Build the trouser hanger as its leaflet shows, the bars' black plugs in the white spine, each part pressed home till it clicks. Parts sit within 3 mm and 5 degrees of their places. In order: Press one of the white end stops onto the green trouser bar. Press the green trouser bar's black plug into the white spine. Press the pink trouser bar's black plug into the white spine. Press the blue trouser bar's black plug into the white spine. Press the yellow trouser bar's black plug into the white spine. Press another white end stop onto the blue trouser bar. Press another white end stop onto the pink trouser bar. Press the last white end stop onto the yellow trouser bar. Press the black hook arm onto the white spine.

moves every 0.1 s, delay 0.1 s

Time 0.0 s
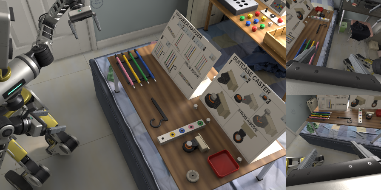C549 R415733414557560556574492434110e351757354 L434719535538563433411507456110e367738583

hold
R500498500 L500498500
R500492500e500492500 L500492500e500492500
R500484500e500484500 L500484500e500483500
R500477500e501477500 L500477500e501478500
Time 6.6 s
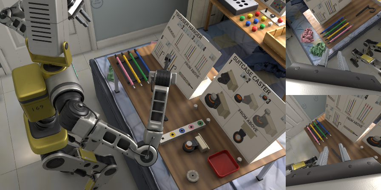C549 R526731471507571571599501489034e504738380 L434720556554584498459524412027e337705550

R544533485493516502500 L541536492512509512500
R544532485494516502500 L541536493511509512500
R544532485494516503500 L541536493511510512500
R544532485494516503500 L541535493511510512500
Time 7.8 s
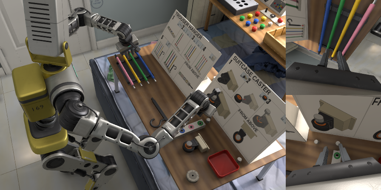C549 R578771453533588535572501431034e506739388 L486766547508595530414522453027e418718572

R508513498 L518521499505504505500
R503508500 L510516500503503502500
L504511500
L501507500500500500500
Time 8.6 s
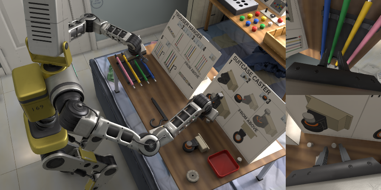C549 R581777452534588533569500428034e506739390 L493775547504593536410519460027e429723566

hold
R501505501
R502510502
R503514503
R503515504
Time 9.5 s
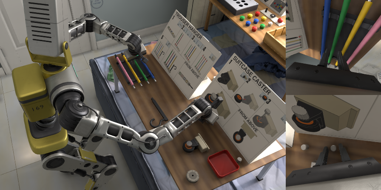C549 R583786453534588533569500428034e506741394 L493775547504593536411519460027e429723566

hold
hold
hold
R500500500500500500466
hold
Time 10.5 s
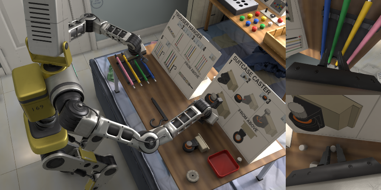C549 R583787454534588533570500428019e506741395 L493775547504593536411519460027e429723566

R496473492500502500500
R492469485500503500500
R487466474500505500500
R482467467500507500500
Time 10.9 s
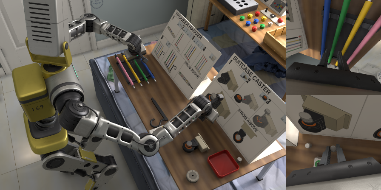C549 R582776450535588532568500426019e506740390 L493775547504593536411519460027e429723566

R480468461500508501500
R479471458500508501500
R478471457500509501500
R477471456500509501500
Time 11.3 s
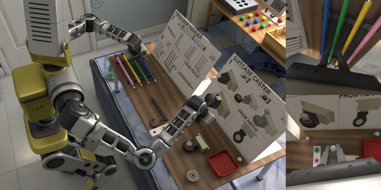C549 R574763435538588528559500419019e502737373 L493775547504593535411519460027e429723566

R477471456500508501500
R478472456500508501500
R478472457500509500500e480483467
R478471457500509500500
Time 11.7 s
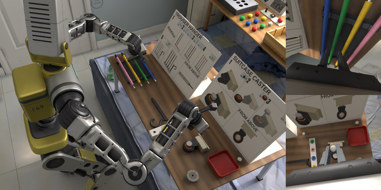C549 R564750416541588523548500412019e495731357 L493775547504593536411519460027e429723566

R479473459500508501500
R482476463500507501500
R486481471500506501500
R489486480500504500500
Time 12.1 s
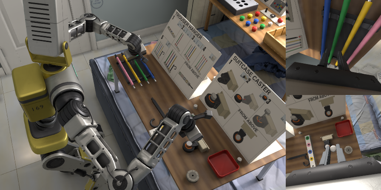C549 R556739399544588518537500407019e485722343 L493775547504593536411519460027e429723566

R494493489500502500500
hold
hold
hold
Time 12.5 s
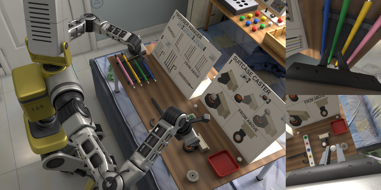C549 R553735393544588516534500406019e480715339 L493775547504593536411519460027e429723566

L501505501
L502510502
L502515503
L502516503
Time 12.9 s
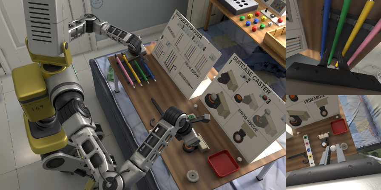C549 R553735393544588516534500406019e480715339 L493777547504593536411519460027e429724566

L502516503e501503499
L502514503
L501510502
L501507501
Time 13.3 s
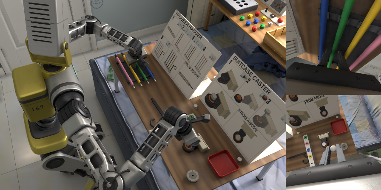C549 R553735393544588516534500406019e481716339 L494784548504593536411519460027e430726565

L500504501
hold
hold
hold
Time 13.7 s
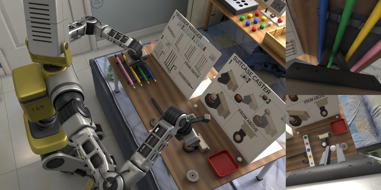C549 R553735393544588516534500406019e481716339 L494786549504593536410519460027e429727565

L500500500500500500473
hold
hold
hold
L500495500
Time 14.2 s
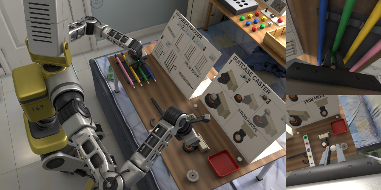C549 R553735393544588516534500406019e481716339 L494786549504593536410519460013e429727565

L500486500
L502476498499500500500
L504469495497500499500
L508465489495500497500
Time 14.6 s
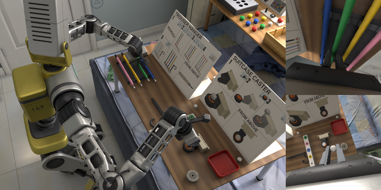C549 R553735393544588516534500406019e481716339 L495779548504594535411519460013e429725565

L512465483492500496500
L517467477488500495500e508488498
L520471472485500494500e510490496
L523474469483500493500
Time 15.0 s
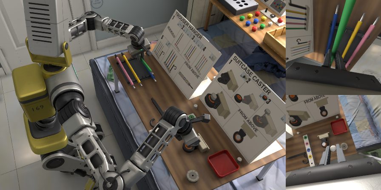C549 R553735393544588516534500406019e481716339 L500765540510597521412519457013e432720565

L524475468482500492500
L523475468482500492500
L523474468483500492500
L523474468483500492500
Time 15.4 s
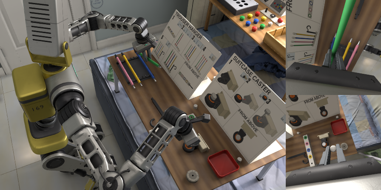C549 R553735393544588516534500406019e481716339 L510754527521598496414517452013e436719563

L523474468483500492500
L523477468483500492500
L523481468483500492500e510503491
L523486468482500492500e509506491
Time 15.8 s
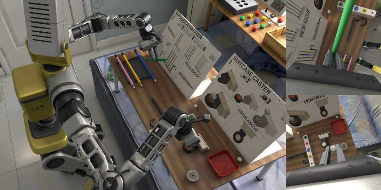C549 R553735393544588516534500406019e481716339 L520743513532590472416514448013e441720559

L523491468482500492500
L523497469483500492500
L523499469483500492500
L522500469483500492500
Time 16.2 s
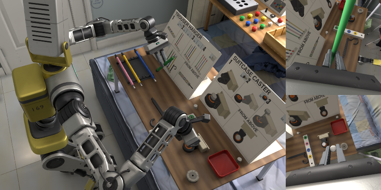C549 R553735393544588516534500406019e481716339 L530740500542576451417510445013e445724554

L522500469483500492500
L522500470482500492500
L522500470482500492500
L522500471483500493500
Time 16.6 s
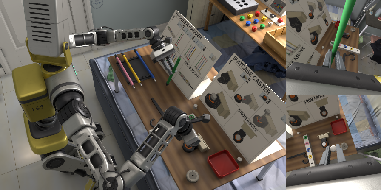C549 R553735393544588516534500406019e481716339 L539740487549556433418505444013e448733547

L521500471485500493500
L518501474487500494500
L515501479490500495500
L512502483493500497500
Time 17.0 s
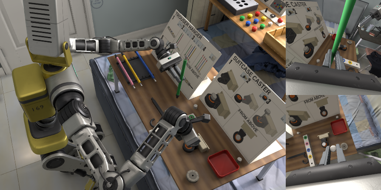C549 R553735393544588516534500406019e481716339 L548740475553536423418501443013e451740537

L509503487
L506503491499499499500
L504502494
L502502497500500500500
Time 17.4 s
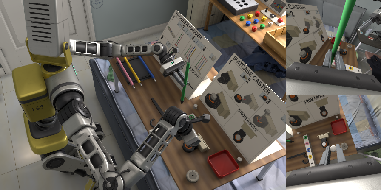C549 R553735393544588516534500406019e481716339 L552741470554531422418500443013e454742531

hold
hold
hold
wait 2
L505501493
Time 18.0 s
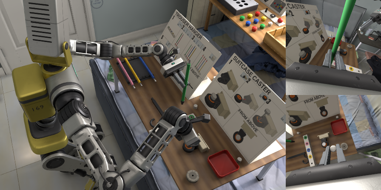C549 R553735393544588516534500406019e481716339 L552742470554531422418500443013e454742530

L510501485
L516502475
L520503471
L519504472
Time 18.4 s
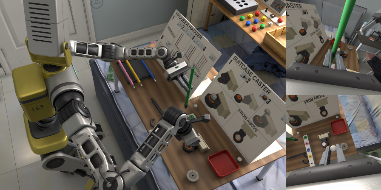C549 R553735393544588516534500406019e481716339 L557743462554531422417500443013e458740524

L515505478
L510505487
L505505493
hold
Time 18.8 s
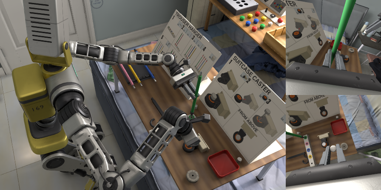C549 R553735393544588516534500406019e481716339 L563745454554531422418500443013e463735513

L500501500
hold
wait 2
L500501500
L500502500
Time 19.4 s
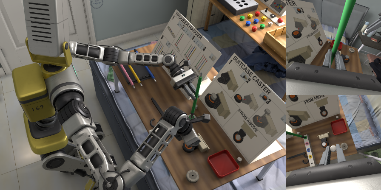C549 R553735393544588516534500406019e481716339 L563745454554531422418500443013e463735512

L500504499
L500505499
L500506500
L500506500
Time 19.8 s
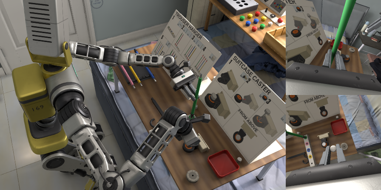C549 R553735393544588516534500406019e481716339 L563747454554531422418500443013e463735512

L500506500
L500506500
L499505500
L499505500
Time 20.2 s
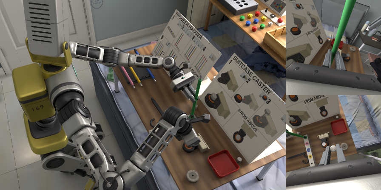C549 R553735393544588516534500406019e481716339 L563750454554531422418500443013e462736511

L500506500
L500506500
L500505499
L500505500
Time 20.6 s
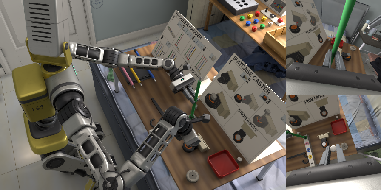C549 R553735393544588516534500406019e481716339 L563752454554531422418500443013e462737511

L500507500
L500510500
L500512500
L500514500
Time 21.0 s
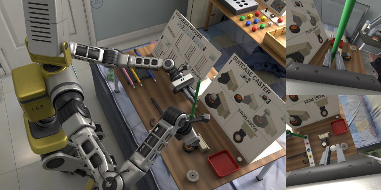C549 R552735393545588516534500406019e481716339 L563752454554530422418501443013e462737510

L501517500500500501500
L501501500
hold
hold
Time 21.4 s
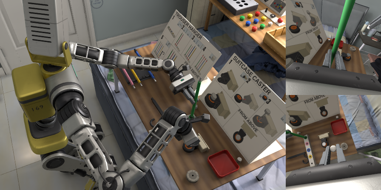C549 R553735393544588516534500406019e481716339 L563752453554529421418500443013e462738510

hold
hold
hold
L499501501501500501514
hold
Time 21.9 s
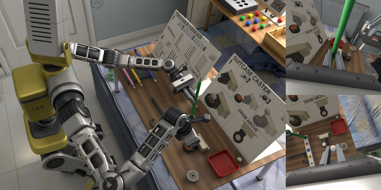C549 R553735393544588516534500406019e481716339 L563752453554530421418500443013e462737510

L500501500
hold
L499499501
L494500509
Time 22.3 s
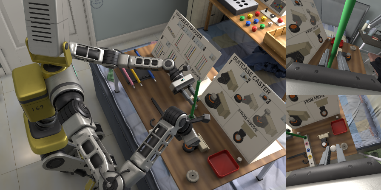C549 R553735393544588516534500406019e481716339 L563752453554531422418500443027e462737510

L488500517501500501500
L481499525504500502500
L474497530507501503500
L469497533511501505500
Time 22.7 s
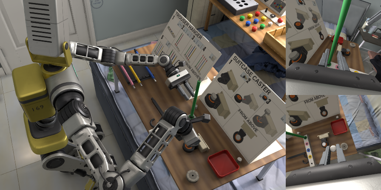C549 R553735393544588516534500406019e481716339 L557752462554535423418501443027e458742518

L466496534514500506500
L464495534516500507500e485488543
L464494535517500508500
L464494535518501508500
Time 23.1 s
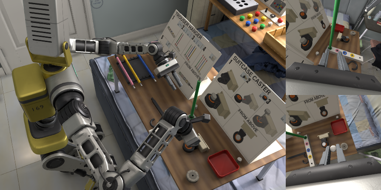C549 R553735393544588516534500406019e481716339 L542750476550555433418505444027e451741537

L464494535518501508500
L464493535518501509500
L464493536518500509500
L464495536518500508500
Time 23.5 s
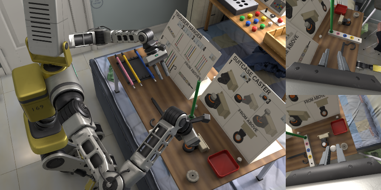C549 R553735393544588516534500406019e480716339 L526748491542576450417510446027e445734550

L463499536518500508500e486479522
L463504536518501509500
L463509536518501509500
L463515536518500508500
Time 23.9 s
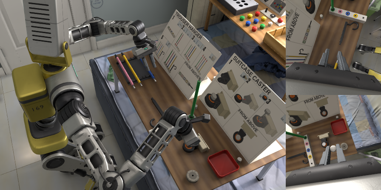C549 R553735393544588516534500406019e481716339 L511748506532590471415514449027e439726559

L463519537518500508500
L463520537518500509500
L463521537518500509500
L463521536518500508500
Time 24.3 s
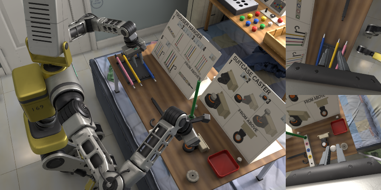C549 R553735393544588516534500406019e481716339 L495756521521598496414517453027e430724565

L463520536518501508500
L463519536518500508500e478496510
L465519534517500508500e479496509
L471518529514500507500
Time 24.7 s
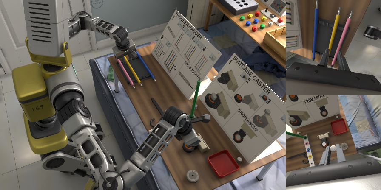C549 R553735393544588516534500406019e481716339 L479765537510597522412519457027e420723570

L477517522511500505500
L485514514507500503500
L492512508504500502500
L497509503
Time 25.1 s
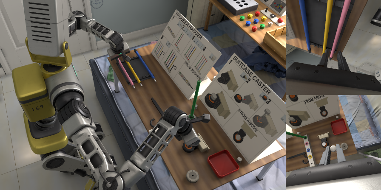C549 R553735393544588516534500406019e481716339 L470772545504593535410519460027e413724572

L499506501
L500503500
hold
hold
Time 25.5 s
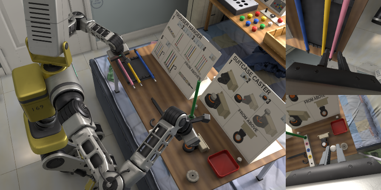C549 R553735393544588516534500406019e481716339 L470774545504593536410519460027e413725572

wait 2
L501506500
L503512499
L503516499
L504518500
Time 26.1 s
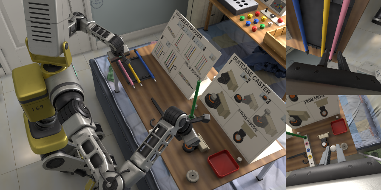C549 R553735393544588516534500406019e481716339 L470777545503593536410519460027e413726572

L503518502
L503516503
L501512502
L501508501
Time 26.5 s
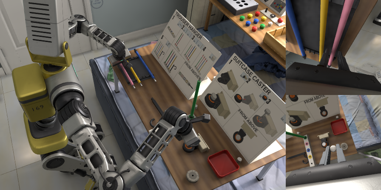C549 R553735393544588516534500406019e481716339 L472784546503593536410519460027e413729571

hold
L500501500
hold
hold
L500500500500500500473
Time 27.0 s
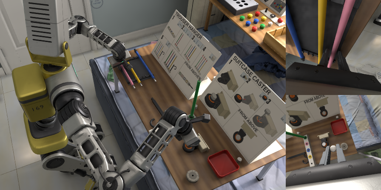C549 R553735393544588516534500406019e481716339 L472786546504593536410519460027e413730571

hold
hold
hold
L500498500
L500491500
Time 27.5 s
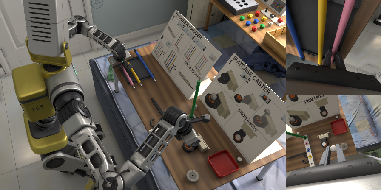C549 R553735393544588516534500406019e481716339 L472786546504593536410519460013e413730571

L501481500e503490502
L504472495498500500500
L507467489496501499500
L513467480492503498500
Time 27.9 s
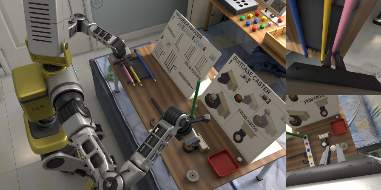C549 R553735393544588516534500406019e481716339 L473779545504594535410519460013e414726571

L519469473489504498500
L524474465486505497500
L527479460484506496500
L528482458483506495500e521499491
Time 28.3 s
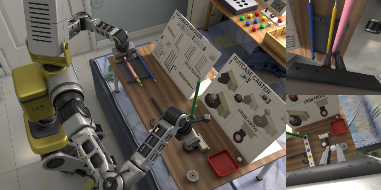C549 R553735393544588516534500406019e481716339 L480766534509598520409516463013e421724570

L528483458482505495500e520498491
L527484459482505495500e518503490
L527485460482505494500e517507488
L526487460482504494500e516509487
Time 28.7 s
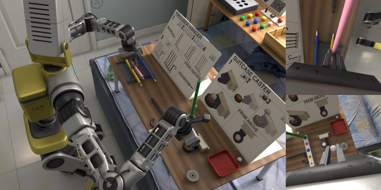C549 R553735393544588516534500406019e481716339 L492758517516599494407513466013e430724565

L526488460481503495500e515509487
L526490461481503495500e514509487
L525490461482503495500
L524492461482502495500
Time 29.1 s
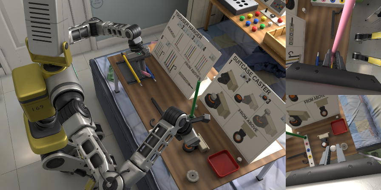C549 R553735393544588516534500406019e481716339 L503753500522592467406511468013e437728559

L525493462481501495500
L525494463481501495500
L525494463481501495500
L524495463481500495500
